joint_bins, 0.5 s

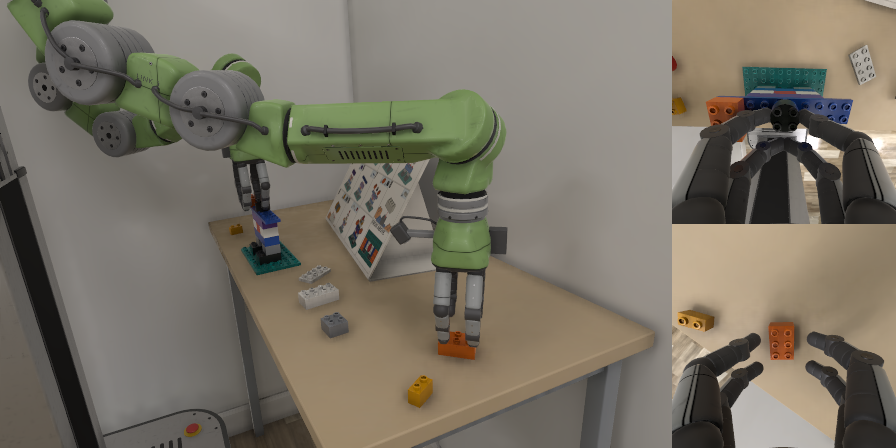R joints 35 32 23 34 146 108 63, 530 -517 44, 0 1 -100, 68 74 0, 49, tips 18 -32 146, 18 33 146, -18 33 146, -18 -33 146. L joints -39 -23 63 75 118 150 -113, 365 -33 130, 0 -1 -100, 1 -100 1, 24, tips 18 21 145, 18 -19 146, -18 -4 145, -18 5 145. Torso joints 725. Base. Camera 199 -948 363, 34 89 -31, 92 -38 -8

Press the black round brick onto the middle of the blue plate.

128 130 126 127 128 127 129 100 128 128 128 128 128 128 128 128 128 128 128 128 128 131 120 130 134 121 133 19 128 128 128 128 128 128 128 128 128 128 128 128 128 128 128 128
